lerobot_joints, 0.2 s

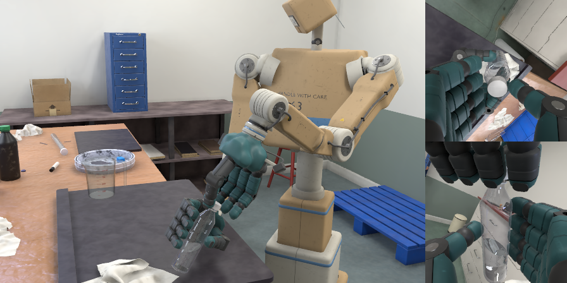R joints 19 0 63 -35 28 99, 727 -110 159, 91 36 22, 23 -87 44, 40, tips 0 -34 179, 43 32 183, 14 32 183, -14 32 183, -43 32 183. L joints 57 -9 69 13 -94 -163, 697 -70 248, 35 -35 -87, 91 -8 40, 40, tips 0 34 181, 43 -32 184, 14 -32 184, -14 -32 184, -43 -32 184. Torso joints 591. Camera 1628 357 660, -87 -42 -25, -43 90 1
{"right_j1.pos": 18.7, "right_j2.pos": -0.2, "right_j3.pos": 63.3, "right_j4.pos": -35.0, "right_j5.pos": 27.5, "right_j6.pos": 98.9, "right_grip.pos": 26, "right_thumb_x.pos": 0.0, "right_thumb_y.pos": -34.3, "right_thumb_z.pos": 178.7, "right_index_x.pos": 42.7, "right_index_y.pos": 31.5, "right_index_z.pos": 183.0, "right_middle_x.pos": 14.2, "right_middle_y.pos": 31.5, "right_middle_z.pos": 183.0, "right_ring_x.pos": -14.2, "right_ring_y.pos": 31.5, "right_ring_z.pos": 183.0, "right_little_x.pos": -42.7, "right_little_y.pos": 31.5, "right_little_z.pos": 183.0, "left_j1.pos": 57.3, "left_j2.pos": -8.6, "left_j3.pos": 68.7, "left_j4.pos": 13.0, "left_j5.pos": -93.7, "left_j6.pos": -162.7, "left_grip.pos": 26, "left_thumb_x.pos": 0.0, "left_thumb_y.pos": 34.1, "left_thumb_z.pos": 180.6, "left_index_x.pos": 42.7, "left_index_y.pos": -32.0, "left_index_z.pos": 183.7, "left_middle_x.pos": 14.2, "left_middle_y.pos": -32.0, "left_middle_z.pos": 183.7, "left_ring_x.pos": -14.2, "left_ring_y.pos": -32.0, "left_ring_z.pos": 183.7, "left_little_x.pos": -42.7, "left_little_y.pos": -32.0, "left_little_z.pos": 183.7, "t1.pos": 591.3}

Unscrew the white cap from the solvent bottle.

{"right_j1.pos": 18.7, "right_j2.pos": -0.2, "right_j3.pos": 63.3, "right_j4.pos": -35.0, "right_j5.pos": 27.6, "right_j6.pos": 98.8, "right_grip.pos": 16, "right_thumb_x.pos": 0.0, "right_thumb_y.pos": -11.6, "right_thumb_z.pos": 172.3, "right_index_x.pos": 42.7, "right_index_y.pos": 19.3, "right_index_z.pos": 179.5, "right_middle_x.pos": 14.2, "right_middle_y.pos": 19.3, "right_middle_z.pos": 179.5, "right_ring_x.pos": -14.2, "right_ring_y.pos": 19.3, "right_ring_z.pos": 179.5, "right_little_x.pos": -42.7, "right_little_y.pos": 19.3, "right_little_z.pos": 179.5, "left_j1.pos": 57.3, "left_j2.pos": -8.6, "left_j3.pos": 68.8, "left_j4.pos": 13.0, "left_j5.pos": -93.7, "left_j6.pos": -162.7, "left_grip.pos": 27, "left_thumb_x.pos": 0.0, "left_thumb_y.pos": 35.4, "left_thumb_z.pos": 181.0, "left_index_x.pos": 42.7, "left_index_y.pos": -32.0, "left_index_z.pos": 183.8, "left_middle_x.pos": 14.2, "left_middle_y.pos": -32.0, "left_middle_z.pos": 183.8, "left_ring_x.pos": -14.2, "left_ring_y.pos": -32.0, "left_ring_z.pos": 183.8, "left_little_x.pos": -42.7, "left_little_y.pos": -32.0, "left_little_z.pos": 183.8, "t1.pos": 591.3}
